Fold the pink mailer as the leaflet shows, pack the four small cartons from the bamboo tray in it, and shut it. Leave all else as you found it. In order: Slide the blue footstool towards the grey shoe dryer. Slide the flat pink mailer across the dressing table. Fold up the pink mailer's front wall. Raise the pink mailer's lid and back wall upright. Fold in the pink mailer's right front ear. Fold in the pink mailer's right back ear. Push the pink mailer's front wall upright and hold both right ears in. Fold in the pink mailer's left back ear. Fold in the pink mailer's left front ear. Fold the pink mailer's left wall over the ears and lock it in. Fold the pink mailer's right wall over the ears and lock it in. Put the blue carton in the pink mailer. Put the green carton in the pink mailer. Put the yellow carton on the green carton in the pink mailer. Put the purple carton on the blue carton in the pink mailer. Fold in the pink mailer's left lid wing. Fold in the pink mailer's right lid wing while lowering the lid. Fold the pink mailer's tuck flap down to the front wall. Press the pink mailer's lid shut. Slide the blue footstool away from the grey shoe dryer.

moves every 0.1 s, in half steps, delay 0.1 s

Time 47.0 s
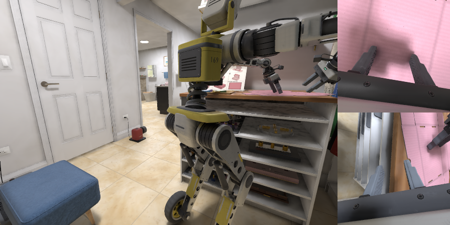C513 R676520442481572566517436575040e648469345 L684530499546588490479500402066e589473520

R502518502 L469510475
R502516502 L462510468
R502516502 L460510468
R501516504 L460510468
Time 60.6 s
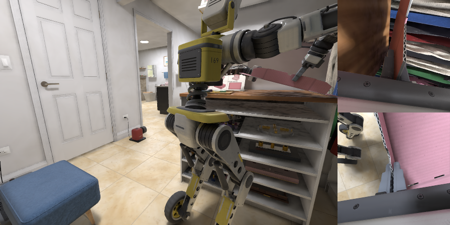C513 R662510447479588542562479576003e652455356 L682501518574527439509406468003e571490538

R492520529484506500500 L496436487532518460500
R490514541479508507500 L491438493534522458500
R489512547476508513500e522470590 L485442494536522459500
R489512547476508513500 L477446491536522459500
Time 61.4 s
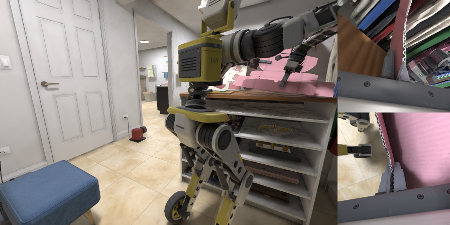C513 R658517462473595516567507574003e658448385 L676479515570517431450442436003e568487541

R487498549497516504500 L479536521529520470500
R489496549500514500500 L475542519528518472500
R488496541507514493500e491482521 L470544510526516471500
R488498529512512486500e490476503 L469544506524512471500
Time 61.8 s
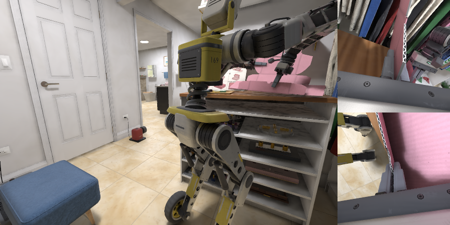C513 R654519472472595513573513567003e658448396 L671483519565514425431472434003e568490540

R489498521513510482500 L465544501522512471500
R490502517513510480500 L465544501518510472500
R493508509516508470500 L475540505508506483500
R492516499520506460500e488472482 L486534510497504492500
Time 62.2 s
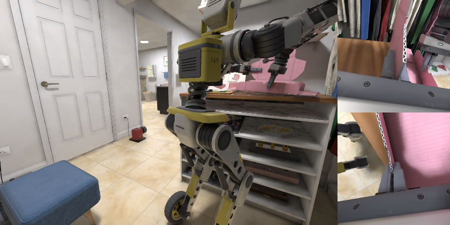C513 R651519477485596521578499563003e656443397 L665492520563512423422499437003e562498541

R491518493520506456500e493482481 L492530511492502497500
R489518490520504460500e497492490 L493530509492502499500
R493512493514502474500e501502492 L495518507
R497508495506502489500e505510495 L497508506
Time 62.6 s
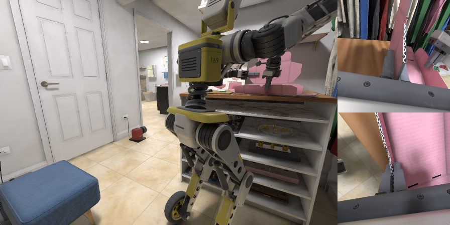C513 R649523477513592536574467559003e654439394 L663498521562506422422501438003e561503540

hold
hold
hold
R502504498498504500517
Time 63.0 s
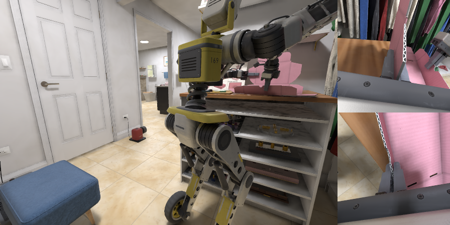C513 R648523477518590539572461558003e654440393 L663498521562506422422501438003e561503540

Re507510497
hold
R500500500
R497490495500500500500e504506488
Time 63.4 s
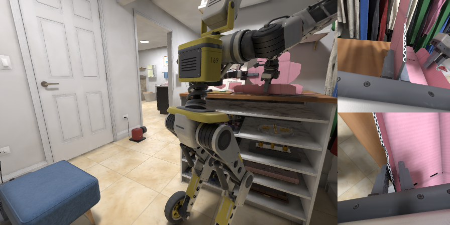C513 R648523476519590538572461557020e655441393 L662498522562505422422501438003e561503540

R493474489e501502476
R493462477501504504500e498494457 L498508502500500502500
R493454461504510513500e493492434 L498508502
R498466443511518524500e495512404
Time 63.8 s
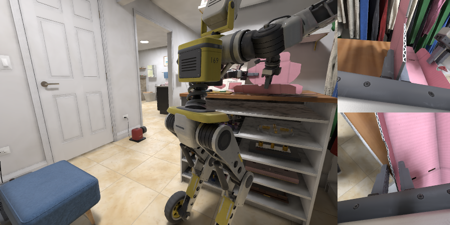C513 R647517473517590539574462555020e655441388 L662498522562505422422501438003e561503540

R506492428517528537500e497542378
R513510421520534545500e491570365
R514514419521538549500e477596363
R512514427520534545500
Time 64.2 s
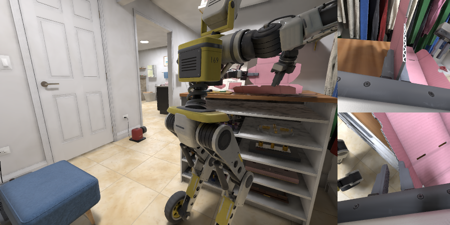C513 R649516455500586550594483529020e652455356 L662498522562505422422501438003e561503540

R513510439517528537500
R508506461511520524500
R503502482
R500502498499502504500
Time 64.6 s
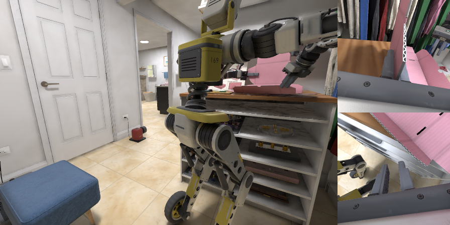C513 R651517446492581559599500514020e645465342 L662498522562505422422501438003e561503540

R502500502
hold
hold
hold
R521520495494498501480
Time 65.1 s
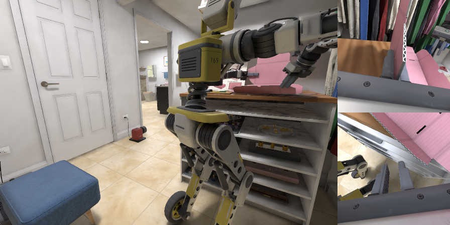C513 R651517446491581558599501514020e645465343 L662498522562505422422501438003e561503540

R542540492489498505500
R550538503491498505500
R550522519493496503500
R550494533494484501500
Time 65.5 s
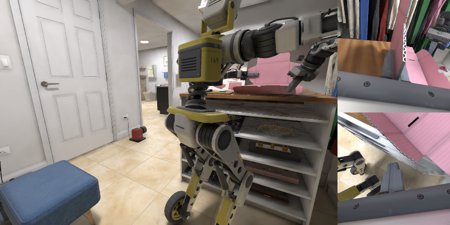C513 R658523445489583554599504515000e648465346 L662498522562505422422500438003e561503540

R547472541492470501500
R534466547492462499500e533470579
R519472551494460499500e529472583
R507480553494460497500e525484582 L500508500
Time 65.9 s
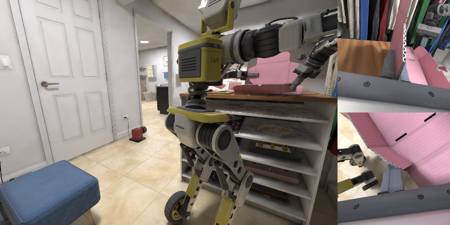C513 R667520453478586546594506533000e656460361 L662498522562505422422500438003e561503540

R498492554497462495500e521494580
R488504553501476496500
R479512548503490496500
R467520536505496497500
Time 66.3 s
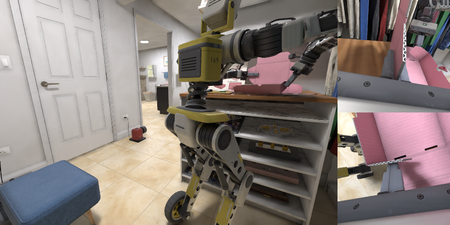C513 R666518466469588537582505556000e660458379 L662498522562505422421500438003e561503540

R456528526507496497500
R445530518506496499500
R443524514504496499500
R463512507
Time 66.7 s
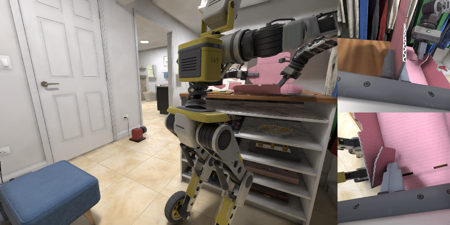C513 R658522471470587539581501559000e661459380 L662498522562505422421501438003e561503540

R494504501
R553496499
R605492497e502508512
R629490490500508500500
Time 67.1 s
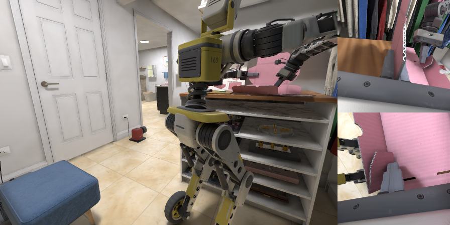C513 R657523472470587540580500560000e661460381 L662498522561506421421500439003e561503540

R628492480498516498500
R622496469494526497500
R618500466495532495500
R607500487495528495500
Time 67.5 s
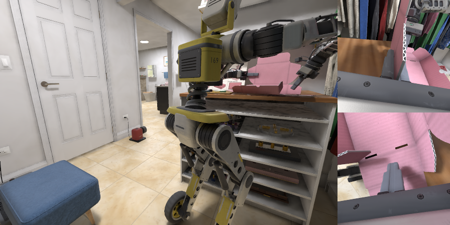C513 R687522466476588542588501548000e662463384 L662498522562506421421500438003e561503540

R593502515496518497500
R571502540498510498500
R553502552
R518502557508506503500
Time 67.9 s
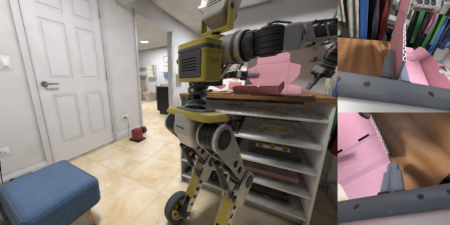C513 R705522470483589543593500537000e662467401 L662498522562506422421500438003e561503540

R471502559519514509500
R447500533519522507500e508482428
R447500490510528501500
R448504466502530500500
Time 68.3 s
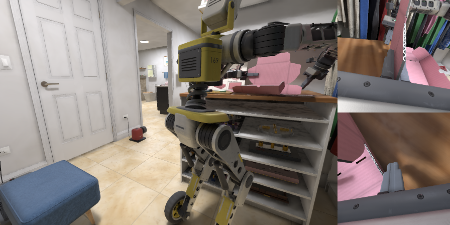C513 R701522479483584552596501529000e662467397 L662498522562506422422500438003e561503540

R446506468500530500500
R445506486498532500500
R447504505500538500500
R451502519502542500500e490460499
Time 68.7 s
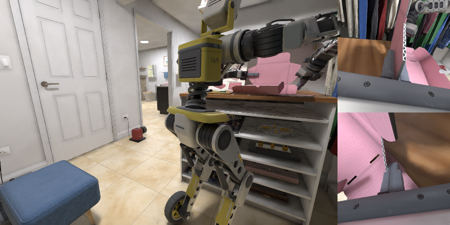C513 R689523474499583555600500502000e660457380 L662498522561506421421500439003e561503540

R457500532502544502500e494468517
R467502546502544500500e498478542
R476504557502542498500e500488555
R487504561504538499500e503504561
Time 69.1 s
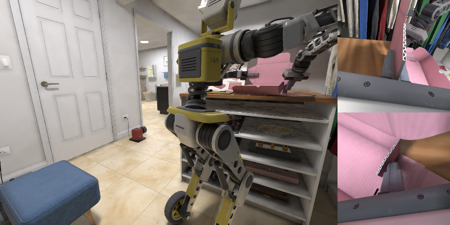C513 R681523480515583555597500474000e659452384 L662498522562506421421500438003e561503540

R499506561504538499500e501508567
R507506549504532499500
R506502527
R505500509
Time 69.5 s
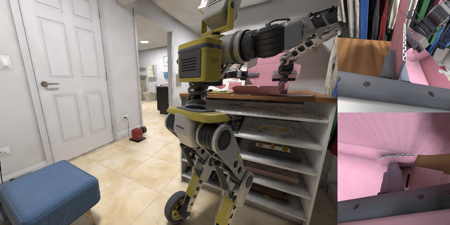C513 R680524492531581550586499449000e659453398 L662498523562506422422500438003e561503540

hold
hold
hold
hold
hold
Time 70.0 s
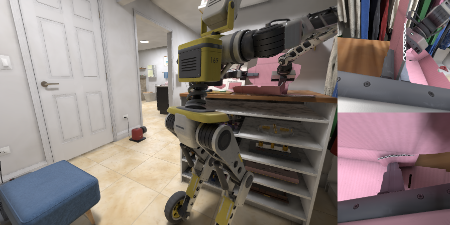C513 R681524493531581551586500449000e659453398 L662498523563506422422500437003e561503540

hold
R492460485500500500540
R482424467502502500540
R471422445507514495540
R462450428509528491519
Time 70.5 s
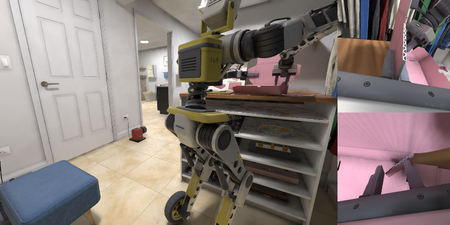C513 R678514488532580551585500447053e658449393 L662498522562505422422500438003e561503540

R454476415514538486500
R454500413518544484500e495498453
R466534439516532488500e505516482
R482564469507516495500e515536508
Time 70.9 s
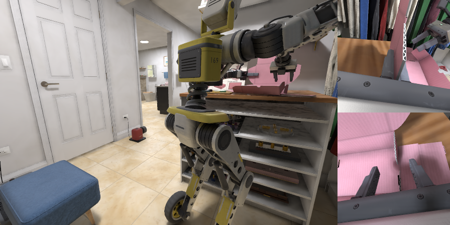C513 R669510471553569549568500426059e656445380 L662498522562506422422500438003e561503540

R495580489e522562517 L502504500
R504574501500502500500e522566513
R518548515e511538520
R531520527
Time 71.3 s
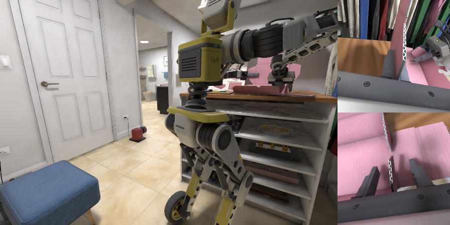C513 R668525469556568547564500423059e660456382 L662498522562506422422500438003e561503540

R538504532
R538500532
R534502529
R529504526
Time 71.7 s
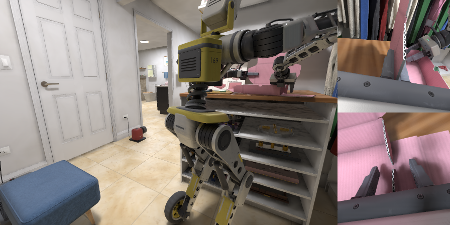C513 R676525476556568547564501423059e661457386 L662498522562506422422501438003e561503540

R525504524
R523502519e499496518
R516500514e500496514
R509502507 L501506496
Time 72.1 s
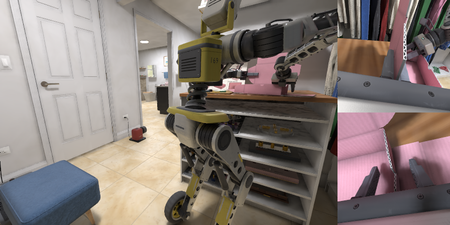C513 R680524480555569547565501424059e661456389 L662498523563505422422501437003e561503540

hold
hold
R504502503500502498460
R502502502500502498460
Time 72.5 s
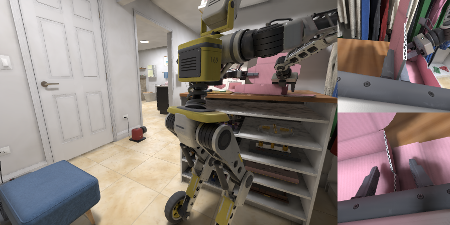C513 R681525480555568548565501424059e661456389 L662498523563505422422501437003e560503540

R502502502500500500460
R502502502500500500472
hold
hold
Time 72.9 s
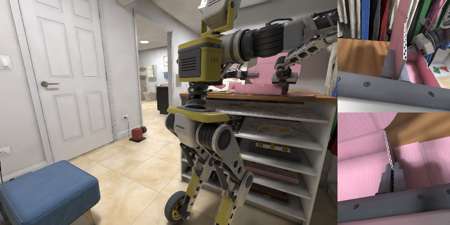C513 R681524480555568548565501424003e661456389 L662498523563505423422501437003e561503540

R502504500
hold
R504504501
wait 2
L501506496498504502517
L500506498
L500504498498502502500
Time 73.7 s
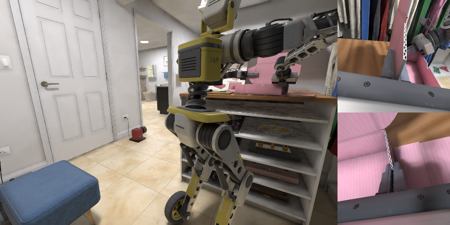C513 R681524480556568548565501424002e661457389 L662498522563505422422501437009e561503540

hold
L492504511505500505500
L480516529515498510500
R505504497 L467526548524496518500
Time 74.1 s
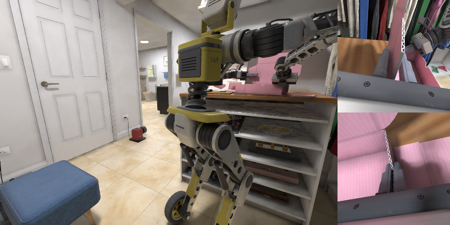C513 R681525480556568548565501424002e661457389 L662499523562507422422500438020e560503540

R511504492 L461532559531496525500
R527504482 L478536555536494529500
R540504473 L506536545538488534500
R551504467e500512460 L540534528539480540500
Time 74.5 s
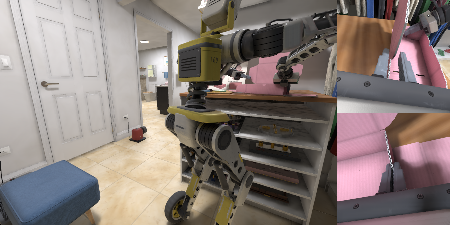C513 R684525479556567548565501424002e661457387 L655506534561533428424501435020e555496546

R553504465e500518460 L569528514538472544500
R547504470 L576520507535470539500
R534504476 L561514509528472532500
R520504487 L537510509519480521500
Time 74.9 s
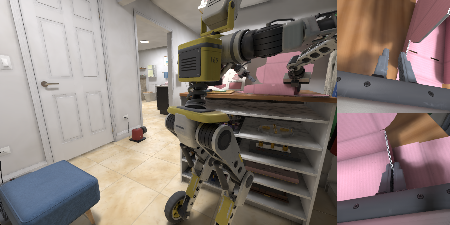C513 R695525472556567548565500424002e661460378 L668512538556570456438500422020e571481540

R511502493498502502500 L518506503509492509500
L506502501504498503500
R500504498
L500500498500500500500
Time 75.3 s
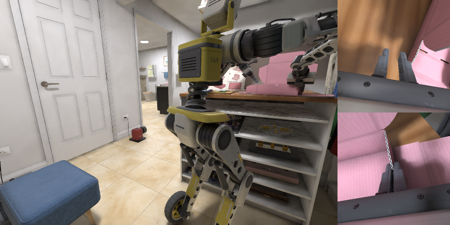C513 R696525471556568548565500424003e661460378 L672513539553577464443500418020e574479537

hold
hold
L502524484500500500480
L503546468500498500500
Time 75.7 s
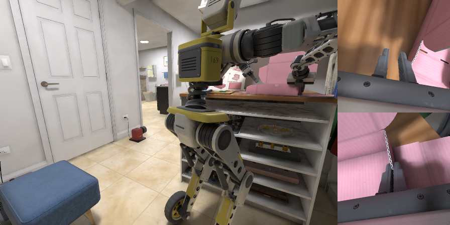C513 R696525470556567548565500424003e661460378 L672514538553577464443501418020e574480538

L492546458
L475530460500496500500
L459522464503484505500
L451518463505470509500
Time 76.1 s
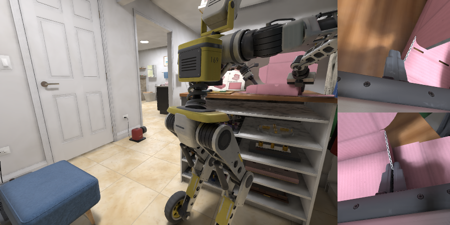C513 R696525470556567548565500424003e661460378 L668522531554577466446501416000e569485541

L458514458503462510500e458482528
L470512453503458510500
L489508450501454508500
R500502500 L506504446499452504500
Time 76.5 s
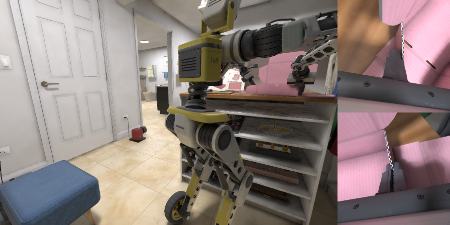C513 R696525470556567548565500424003e660460377 L660524522556582485472501404000e560482547

L521502449498450500500
L532500456498448500500
L544500464500454498500
L554498473501460496500
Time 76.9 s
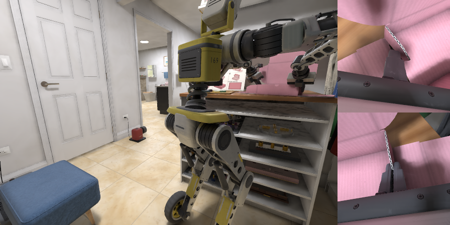C513 R696525470556568548565500424002e660460378 L667525511557581508512501401000e571479540

L559498484501462496500
L555498494501466496500
L536500499501478496500
L507500505
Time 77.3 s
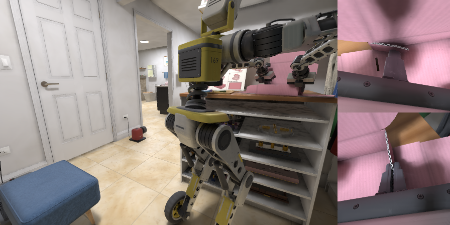C513 R697525470557568547564500423002e661460378 L677524508556580521535501406000e582479529

L453496505
L404492509500502500500
L382490518499510504500
L381492526499518508500
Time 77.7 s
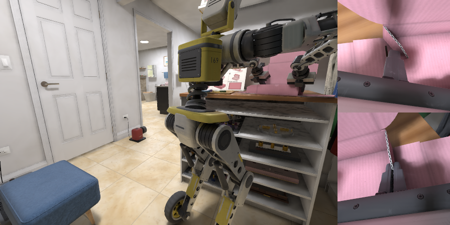C513 R697525470556568547564500423002e661460378 L661523511556580520533501406000e571479540

L382494532497526510500e394486566
L384498532496530512500e387484557
L392498507497528510500
L405498472499520508500
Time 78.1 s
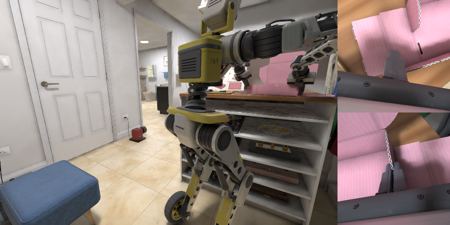C513 R696525470556568547564500423002e660461378 L640522516554583510517501401000e553477550

L435506446499510504500
L473510438
L519516448
L553520469499502504500
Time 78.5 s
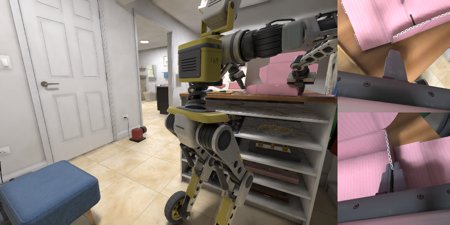C513 R696525470556568547564500423002e661460378 L631523504553584506510501401000e550478552

L559514500499508508500
L549504523499512510500
L546498533499516510500
L549498527500516512500e530484486
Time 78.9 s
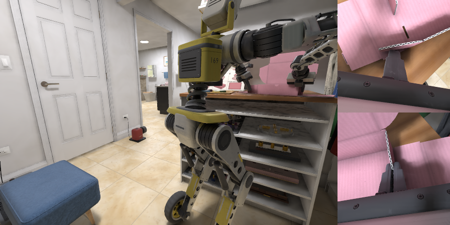C513 R696525470557568547564500423002e661460378 L641525506549587502504500400000e556478549

L551500511500516512500
L549498493500516512500
L542498476500512512500
L535498465503508510500
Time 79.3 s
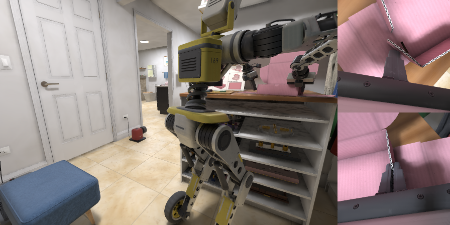C513 R697525470557568547564500423003e661460378 L651525507540592497492500400000e565476545

L533494454503508510500
L529492452502508512500
L519492448500508512500
L509494451501506510500
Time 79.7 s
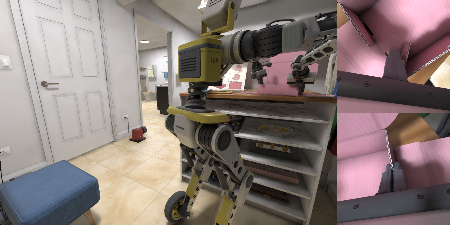C513 R697525470556568548565500424003e660460378 L658524498531595496486501401000e576474536

L503496468501504506500
hold
L498502498
hold
hold
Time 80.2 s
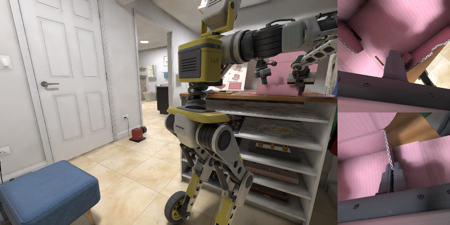C513 R696525470556567548565500424003e660460377 L658523493527596496484501401000e581473531

L498454498
L495410503498498500500
L481410523485486494500
L465444550469472490500
